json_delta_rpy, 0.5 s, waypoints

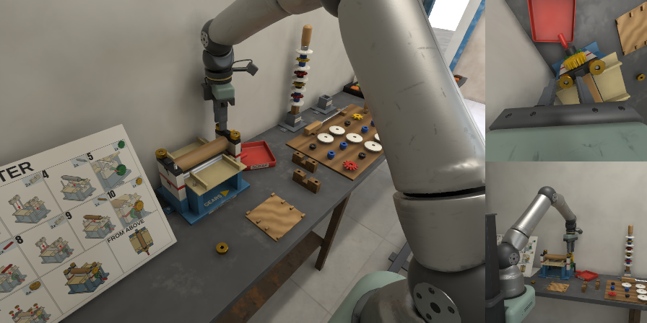R 629 -146 179, 0 0 -100, -92 40 0, 37. Base. Camera 111 284 569, 55 -56 -62, -70 -72 2

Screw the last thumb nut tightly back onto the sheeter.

{"arm": {"position": {"x": -34.6, "y": 30.9, "z": 21.7}, "rotation": {"roll": 0.0, "pitch": 0.0, "yaw": 16.9}, "grip": 0.40}, "base": {"forward": 0.0, "left": 0.4, "turn_left": 0.0}}
